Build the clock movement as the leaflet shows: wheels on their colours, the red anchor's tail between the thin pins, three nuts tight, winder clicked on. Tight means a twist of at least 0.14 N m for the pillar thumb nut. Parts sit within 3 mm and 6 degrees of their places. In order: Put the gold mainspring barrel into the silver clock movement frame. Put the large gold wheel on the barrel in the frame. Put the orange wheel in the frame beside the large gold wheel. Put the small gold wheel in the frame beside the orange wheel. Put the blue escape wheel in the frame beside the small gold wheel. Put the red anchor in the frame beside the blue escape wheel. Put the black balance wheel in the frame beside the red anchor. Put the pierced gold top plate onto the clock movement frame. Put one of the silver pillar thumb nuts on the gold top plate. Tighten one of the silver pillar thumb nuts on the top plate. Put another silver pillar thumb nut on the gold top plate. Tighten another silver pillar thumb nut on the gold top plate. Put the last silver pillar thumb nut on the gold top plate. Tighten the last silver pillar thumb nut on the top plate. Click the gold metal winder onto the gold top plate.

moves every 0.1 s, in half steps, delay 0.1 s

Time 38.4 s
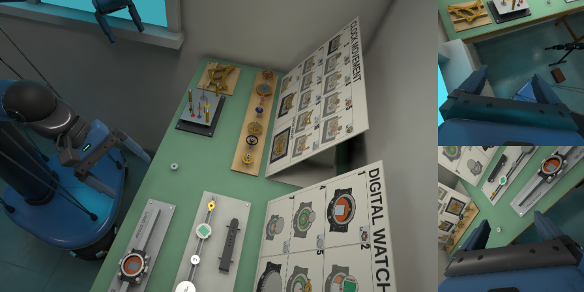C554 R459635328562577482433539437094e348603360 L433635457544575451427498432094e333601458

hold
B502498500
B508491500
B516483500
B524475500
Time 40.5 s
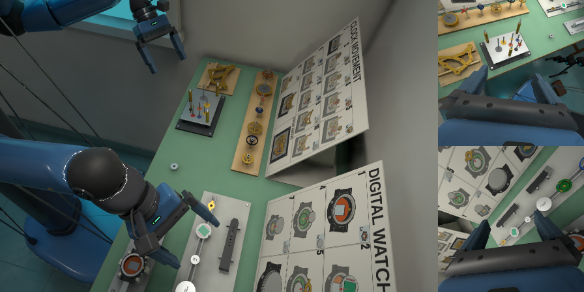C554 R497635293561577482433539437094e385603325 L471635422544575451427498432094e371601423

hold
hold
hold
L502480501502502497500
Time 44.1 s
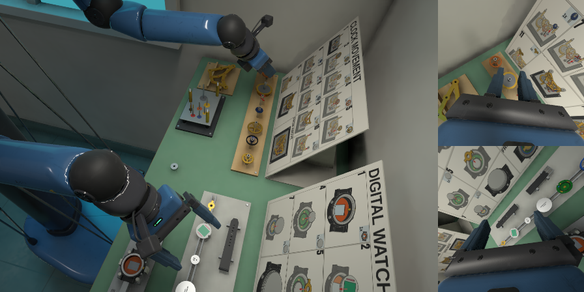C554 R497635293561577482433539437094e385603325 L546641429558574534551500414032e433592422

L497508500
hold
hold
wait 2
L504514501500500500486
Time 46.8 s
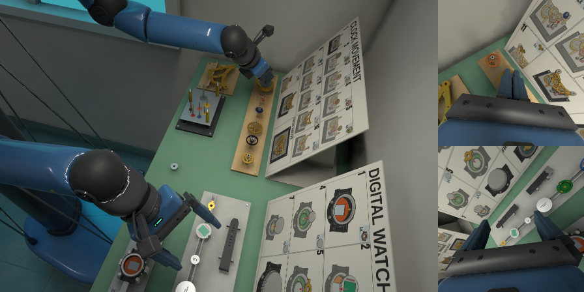C554 R497635293561577482433539437094e385603325 L547642430558574534551500414007e434592422

L439426480
L416456474
L402480469
L395494468
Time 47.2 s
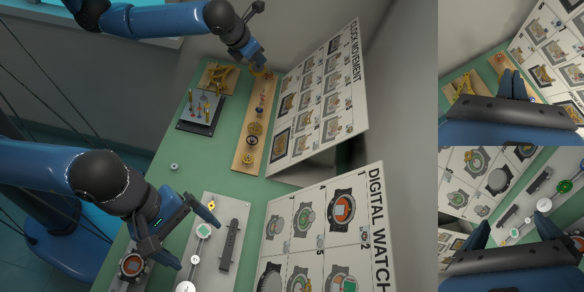C554 R497635293561577482433539437094e385603325 L530628424558574534551499414007e419598422

L395498468502500501500
L397500470
L401502470
L416502474
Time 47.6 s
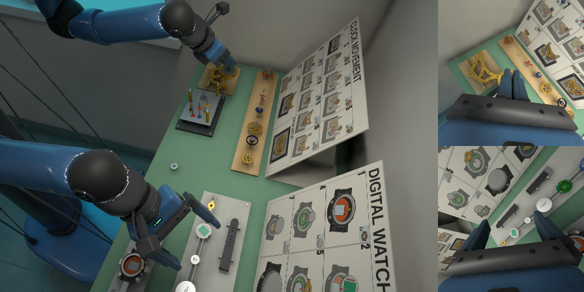C554 R497635293561577482433539437094e385603325 L510628418558574534551500414007e401603425

L436502481
L461508488
L482516494
L494514498
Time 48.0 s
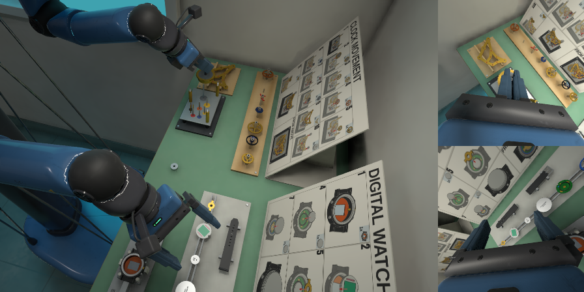C554 R497635293562577482433539437094e385603325 L498629414557574534551500414007e394603428

L498506499
hold
hold
hold
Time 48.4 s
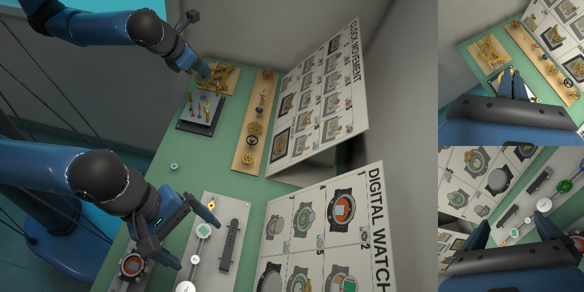C554 R497635293561577482433539437094e385603325 L498630414557574534551500414007e394603428

L498506499
L500514497
L500518497
L500518497
L500522500
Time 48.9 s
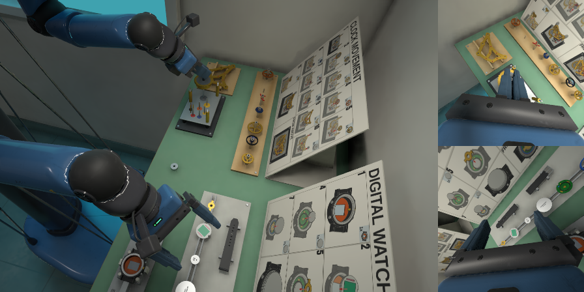C554 R497635293561577482433539437094e385603325 L498634413557574534551500414007e393603428

L499528502
L500530500
L500530500
L500530500
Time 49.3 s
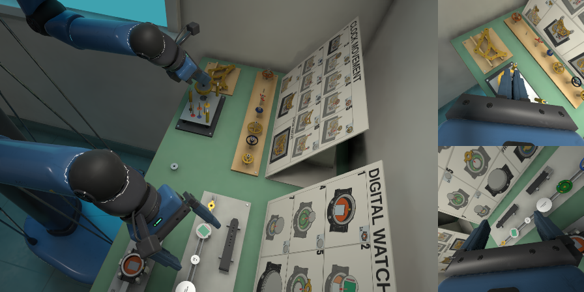C554 R497635293561577482433539437094e385603325 L498640413557574534551500414007e393603428

L498530499
L498526499
L500520500
L499512502
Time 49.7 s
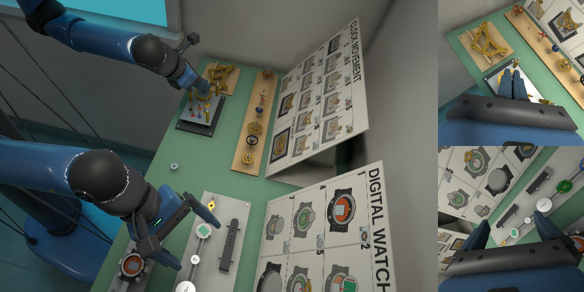C554 R497635293561577482433539437094e385603325 L498646413557574535551500414007e392603428

hold
hold
L500502500500500500510
L500500500500500500506
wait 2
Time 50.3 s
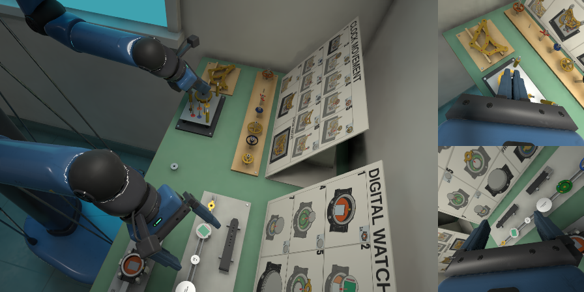C554 R497635293561577482433539437094e385603325 L498647413558574534551500414007e392603428

hold
hold
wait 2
L500482500
L501464498500500500519
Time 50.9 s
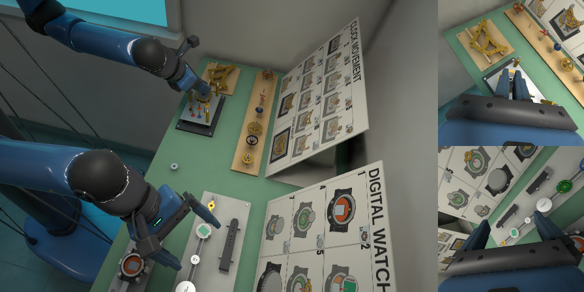C554 R497635293561577482433539437094e385603325 L498645413558574534551500414013e392603428

L507442495500502500500
L518428486500508500500
L546450467500514500500
L575482450500520500500
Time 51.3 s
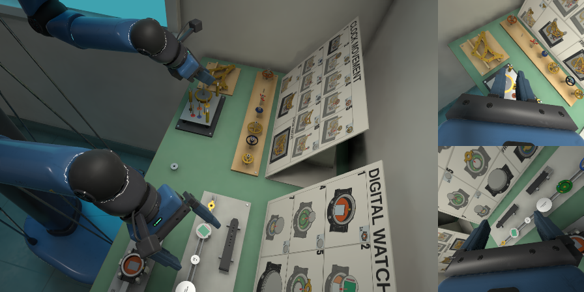C554 R497635293562577482433539437094e385603325 L503633410560574531546500411032e397603426

L587500441500522500500
L589504438500522500500
L587506438500520500500
L585506440498520499500
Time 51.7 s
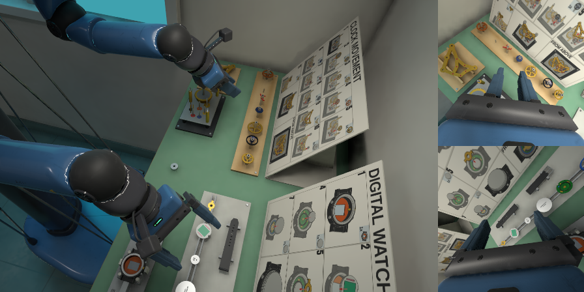C554 R497635293561577482433539437094e385603325 L522634397563574521531501405032e413600418

L577518444498522499500
L567530451500524500500
L542542469500518500500
L518546486
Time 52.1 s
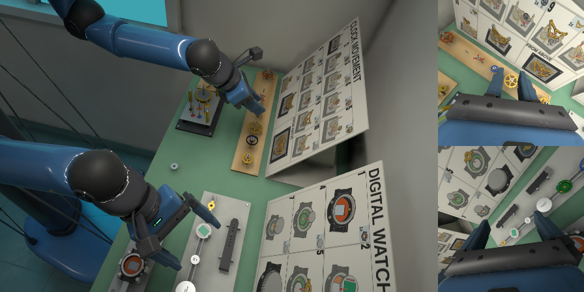C554 R497635293561577482433539437094e385603325 L537640387566574512517501401032e425595413

L504538495498504499500
L500524497
L497512500
L497504500
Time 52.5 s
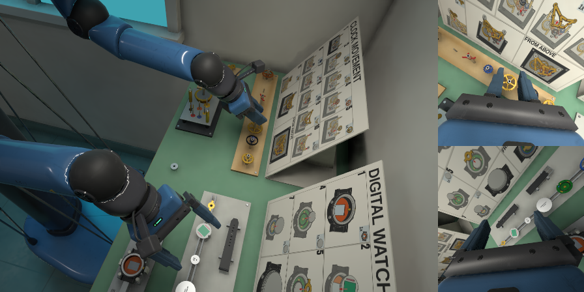C554 R497635293561577482433539437094e385603325 L537646386566574510515500401032e426594413

L500502500
hold
hold
hold
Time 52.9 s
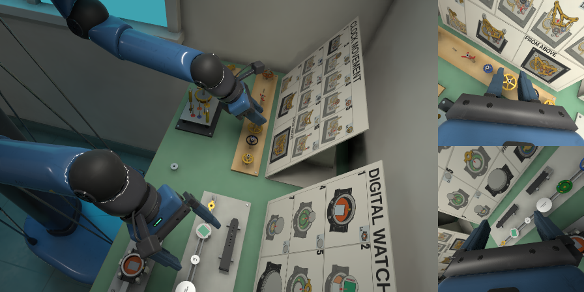C554 R497635293561577482433539437094e385603325 L537646386566574510515500401032e426594413

L500514500500500500486
L500528500
L500530500
L498524499
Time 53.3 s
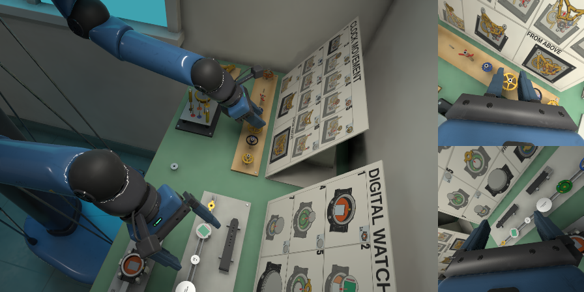C554 R497635293561577482433539437094e385603325 L537651386566574510515500401032e427594413

L498514499
L500504500
hold
hold
L500500500500500500482
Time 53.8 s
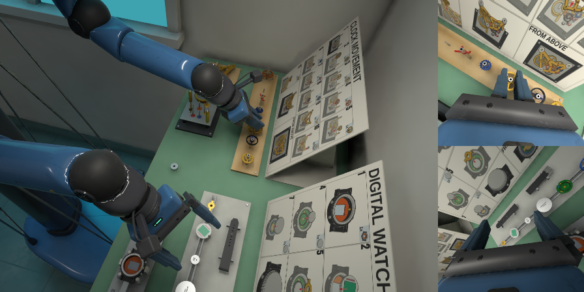C554 R497635293561577482433539437094e385603325 L537653386566574510515500401018e427594413

hold
hold
hold
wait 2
L500484500
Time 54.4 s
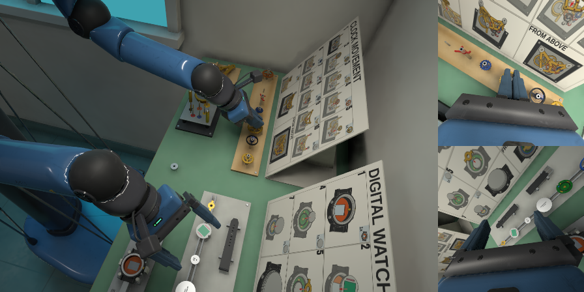C554 R497635293561577482433539437094e385603325 L537653386566574510515500401006e427594412

L497462500
L497434500
L492414504
L472412516
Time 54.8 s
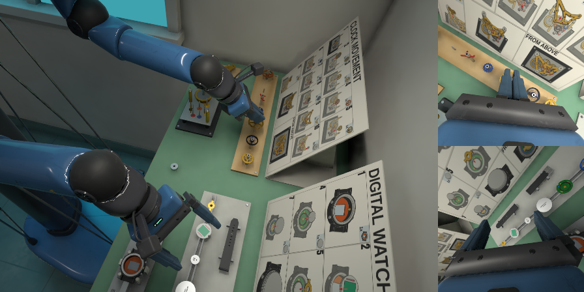C554 R497635293561577482433539437094e385603325 L537642386567574510515500401006e425595414

L451424527
L429450538
L414478547
L409494551
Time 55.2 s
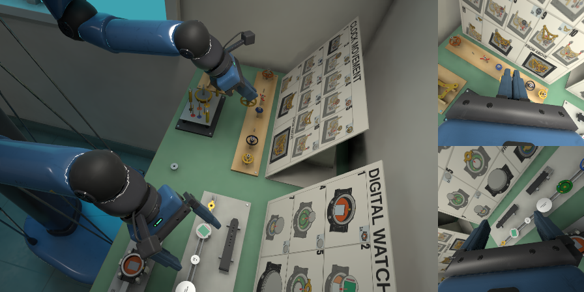C554 R497635293561577482433539437094e385603325 L525628392566574510515500401006e411600420

L409500551
L413508549
L421516542
L451532527
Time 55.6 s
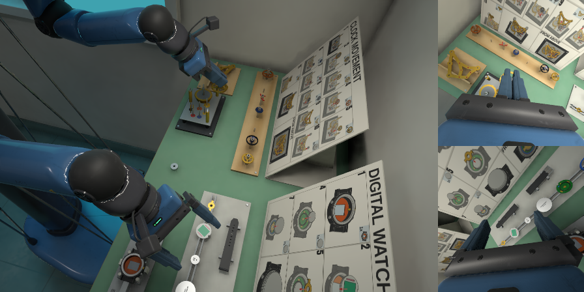C554 R497635293562577482433539437094e385603325 L505629403567574510515500401006e392603429

L481544511
L498540503
L501526498
L501514498
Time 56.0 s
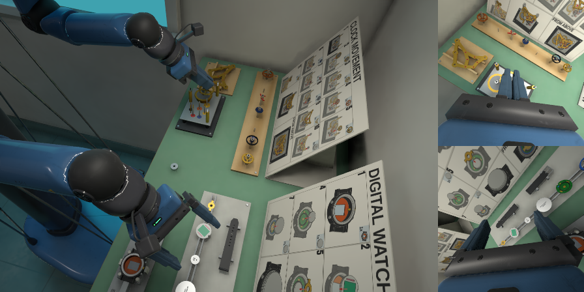C554 R497635293561577482433539437094e385603325 L501637405566574510515500401006e389604430

hold
hold
hold
hold
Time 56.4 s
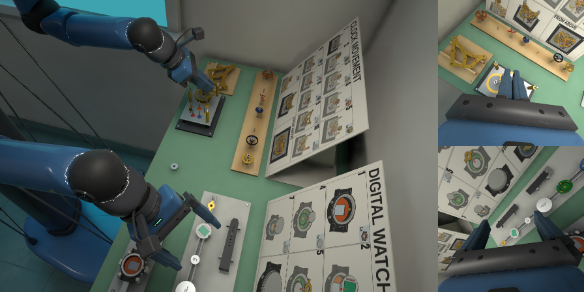C554 R497635293562577482433539437094e385603325 L501638405566574510515500401006e389604430

hold
L500500500
hold
L500502500
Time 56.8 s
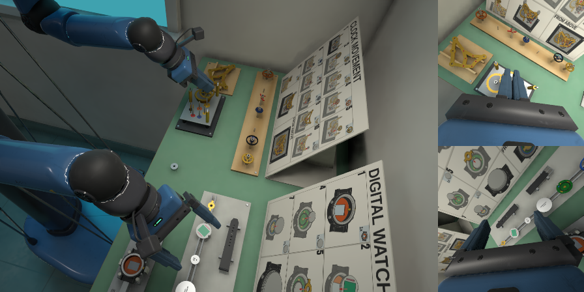C554 R497635293561577482433539437094e385603325 L501638405566574510515500401006e389604430

L500508500
L500512500
L500516500
L500520500
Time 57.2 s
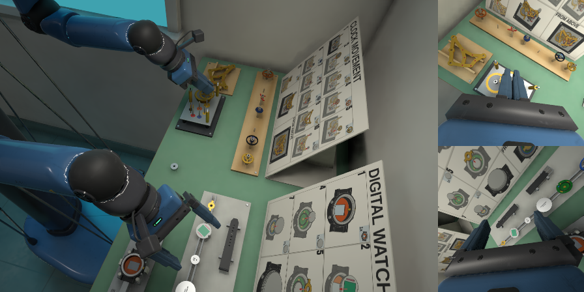C554 R497635293561577482433539437094e385603325 L501641405566574510515500401006e389604430

L500526500
L500526500
L500522500
L500514500
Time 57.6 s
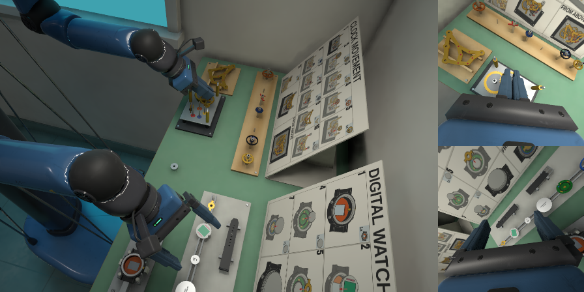C554 R497635293561577482433539437094e385603325 L501647405566574510515500401006e388604430

hold
hold
L499500502499500502510
L500500500499500502506
L500500500
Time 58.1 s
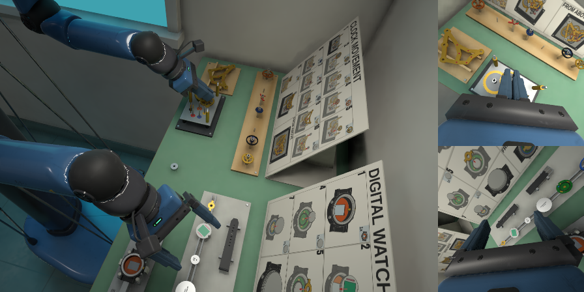C554 R497635293561577482433539437094e385603325 L501647405566574510515500401006e388604430

hold
hold
hold
hold
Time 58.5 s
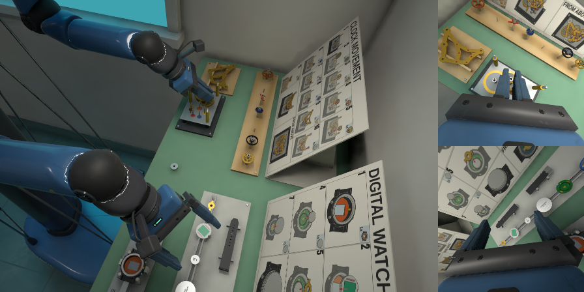C554 R497635293561577482433539437094e385603325 L501647405566574510515500401012e388604430

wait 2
L500480500
L502458501500500500520
L511438509500496500500
L527430521502492501500
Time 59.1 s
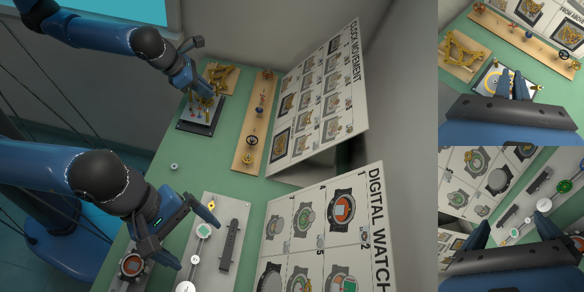C554 R497635293562577482433539437094e385603325 L502639406566574510516499401012e390604430

L553452542502488501500
L574486561500484500500
L585502570500484500500
L588504569501484498500
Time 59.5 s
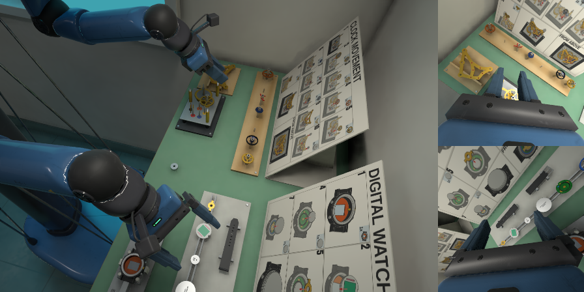C554 R497635293562577482433539437094e385603325 L514633416564575516525500403032e402603427

L585504570501482498500
L585504570500482500500
L585504570500482500500
L584506568500482500500
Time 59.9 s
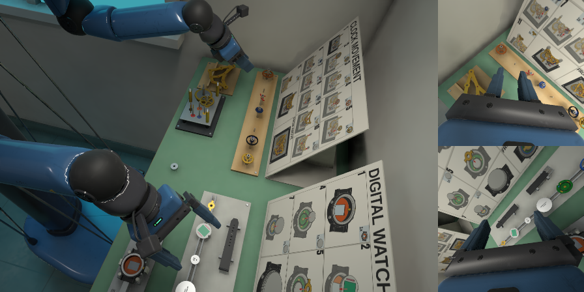C554 R497635293562577482433539437094e385603325 L533634431562575525537500407032e421598426

L582512567501482498500
L577522561501482498500
L552538541500486500500
L524548521500492500500
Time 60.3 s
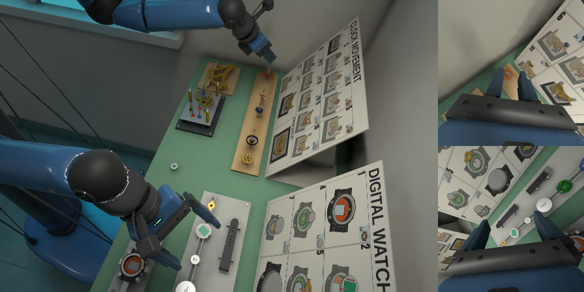C554 R497635293561577482433539437094e385603325 L551639446558575533550500413032e438590428

L505542507
L498528499
L497516498
hold
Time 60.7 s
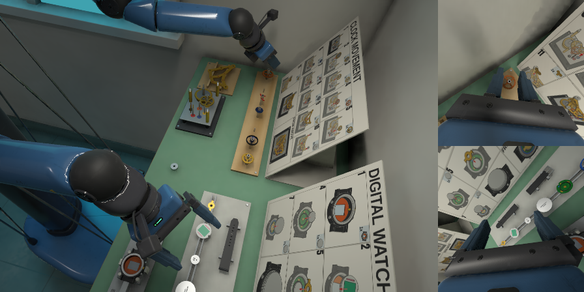C554 R497635293562577482433539437094e385603325 L552646447557574534551500414032e440588429

L501504498
hold
hold
hold
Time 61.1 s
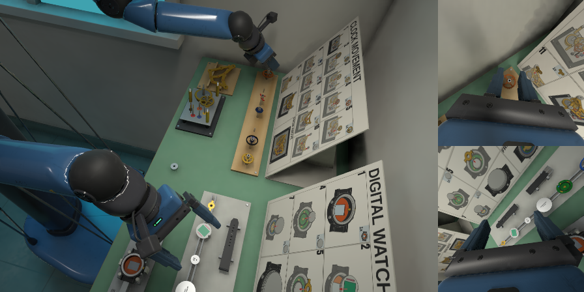C554 R497635293561577482433539437094e385603325 L552647447557574534551500414032e440588428

hold
hold
L499512502500500500486
L499526502
L500526500
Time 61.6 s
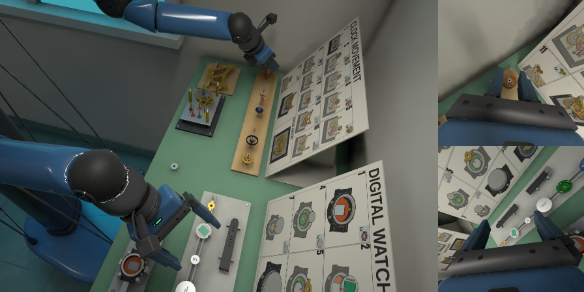C554 R497635293561577482433539437094e385603325 L552649447557575534551500414032e441588429

L500520500
L498512499
L498506499
hold
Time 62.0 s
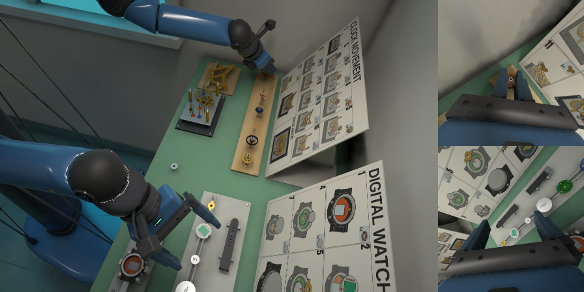C554 R497635293561577482433539437094e385603325 L552652447557574534551500414018e441587428

hold
L499500502500500500482
hold
hold
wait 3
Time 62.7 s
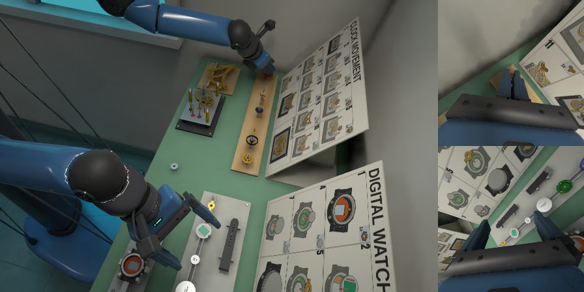C554 R497635293561577482433539437094e385603325 L552653447557574534551500414007e441587428

hold
hold
L500480500
L498458499
L497428498
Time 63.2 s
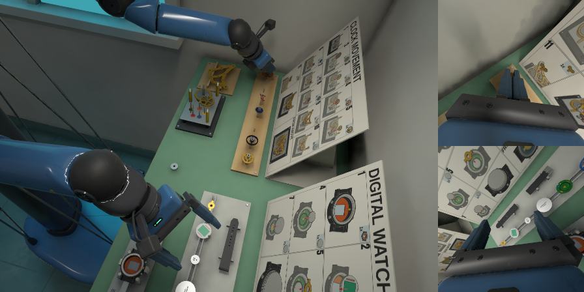C554 R497635293561577482433539437094e385603325 L552648447557575534551500414007e440588428

L491406493
L469410475
L447428458
L428458446
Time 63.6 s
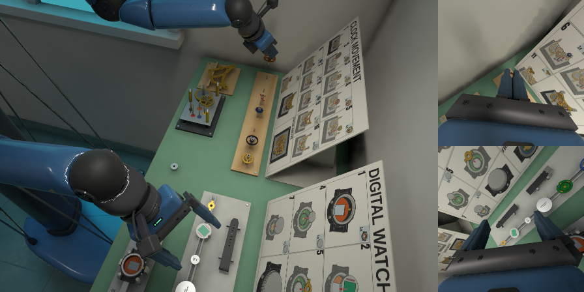C554 R497635293561577482433539437094e385603325 L545630441558574534551500414007e432593427

L418484436
L414496432
L412500434
L412502434
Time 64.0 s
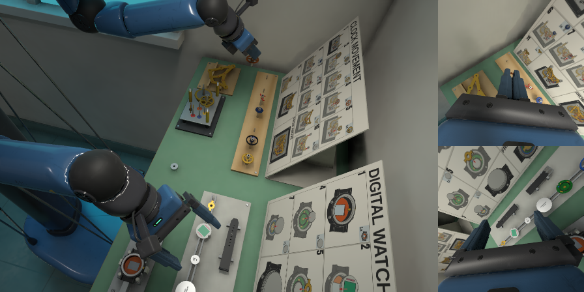C554 R497635293561577482433539437094e385603325 L529628429558574534551500414007e416599424

L415502433
L414500432
L414500432
L415504433
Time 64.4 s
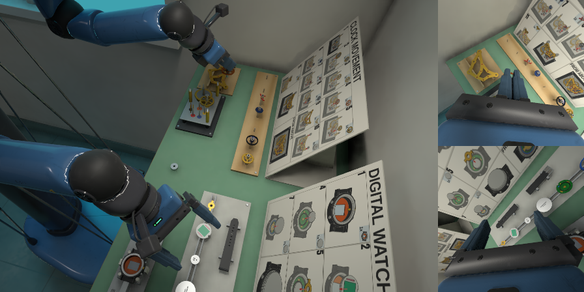C554 R497635293561577482433539437094e385603325 L508628412558574534551500414007e403602424

L421512438
L445530457
L469544475
L487542490
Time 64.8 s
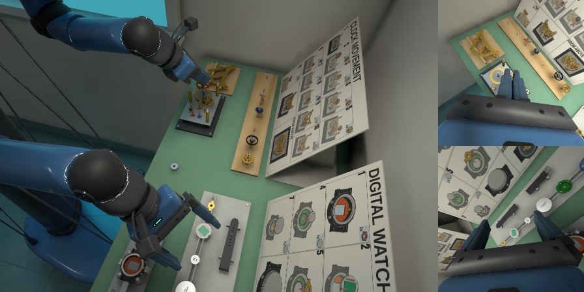C554 R497635293562577482433539437094e385603325 L495633402557574535551500414007e396603425

L497528498
L500516500
L500508500
hold
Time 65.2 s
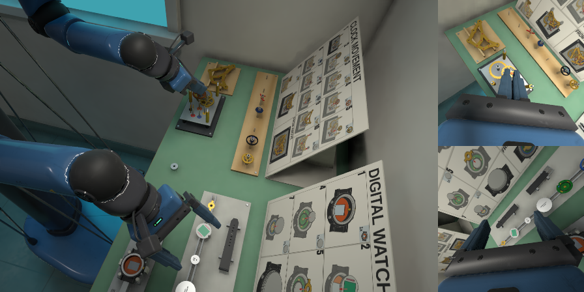C554 R497635293561577482433539437094e385603325 L495638402557574534551500414007e395603426

hold
hold
L500504500
L498512499
L498516499
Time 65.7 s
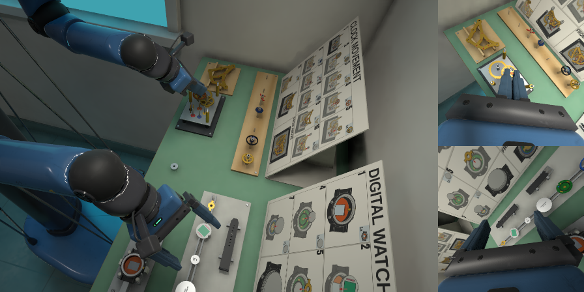C554 R497635293561577482433539437094e385603325 L495638402557574534551500414007e395603426

L500518500
L500522500
L500526500
L500524500
